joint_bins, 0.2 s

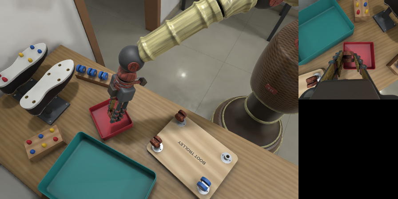R joints 18 60 8 49 10 40 -21, 913 -256 143, 40 -2 -91, -6 -100 -1, 37. Torso joints 267. Base. Camera 987 147 881, -26 -44 -86, -83 56 -3

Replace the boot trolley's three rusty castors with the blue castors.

130 148 120 107 123 139 135 0 128 128 128 128
